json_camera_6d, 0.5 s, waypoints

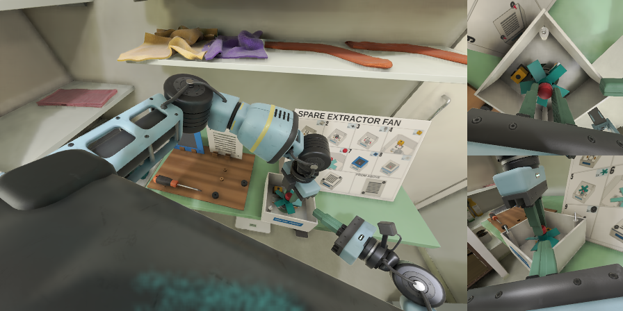R 255 177 472, -58 -41 71, 80 -44 40, 0. L 192 133 527, 1 67 74, 31 70 -64, 24. Base. Camera 1418, 0 -67 -74
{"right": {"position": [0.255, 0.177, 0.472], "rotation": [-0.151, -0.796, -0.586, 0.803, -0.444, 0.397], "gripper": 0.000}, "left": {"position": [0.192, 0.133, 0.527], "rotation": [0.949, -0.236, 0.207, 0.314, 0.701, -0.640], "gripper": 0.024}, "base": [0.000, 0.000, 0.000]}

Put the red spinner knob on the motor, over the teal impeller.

{"right": {"position": [0.256, 0.180, 0.475], "rotation": [-0.147, -0.804, -0.576, 0.803, -0.438, 0.405], "gripper": 0.000}, "left": {"position": [0.192, 0.133, 0.529], "rotation": [0.996, -0.071, 0.056, 0.090, 0.742, -0.665], "gripper": 0.000}, "base": [0.000, 0.000, 0.000]}
